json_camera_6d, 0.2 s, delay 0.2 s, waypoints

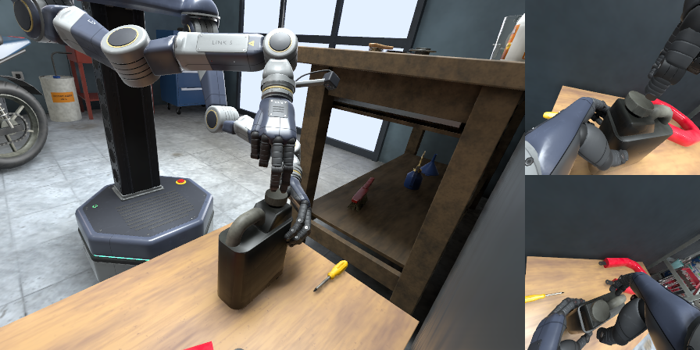R 30 0 492, -9 90 43, -2 43 -90, 68, tips 15 5 124, 24 88 125, 6 88 125, -10 40 66, -22 39 60. L 26 111 553, -61 68 -40, -75 -34 57, 64, tips 17 -9 124, 22 -87 125, 5 -88 125, -12 -88 122, -27 -83 109. Camera 453, 8 -90 -43
{"right": {"position": [0.030, 0.000, 0.492], "rotation": [0.996, 0.089, 0.017, -0.023, 0.432, -0.902], "gripper": 0.068, "thumb": [0.015, 0.005, 0.124], "index": [0.024, 0.088, 0.125], "middle": [0.006, 0.088, 0.125], "ring": [-0.010, 0.040, 0.066], "little": [-0.022, 0.039, 0.060]}, "left": {"position": [0.026, 0.111, 0.553], "rotation": [-0.257, -0.648, -0.717, -0.746, -0.338, 0.573], "gripper": 0.064, "thumb": [0.017, -0.009, 0.124], "index": [0.022, -0.087, 0.125], "middle": [0.005, -0.088, 0.125], "ring": [-0.012, -0.088, 0.122], "little": [-0.027, -0.083, 0.109]}}

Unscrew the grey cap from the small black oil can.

{"right": {"position": [0.031, 0.030, 0.503], "rotation": [0.996, 0.089, 0.017, -0.023, 0.432, -0.902], "gripper": 0.055, "thumb": [0.015, 0.012, 0.124], "index": [0.024, 0.081, 0.125], "middle": [0.006, 0.081, 0.125], "ring": [-0.010, 0.040, 0.066], "little": [-0.021, 0.040, 0.060]}, "left": {"position": [0.024, 0.120, 0.558], "rotation": [-0.255, -0.639, -0.726, -0.744, -0.349, 0.569], "gripper": 0.049, "thumb": [0.015, -0.053, 0.113], "index": [0.020, -0.061, 0.122], "middle": [0.004, -0.073, 0.123], "ring": [-0.012, -0.081, 0.122], "little": [-0.027, -0.083, 0.109]}}
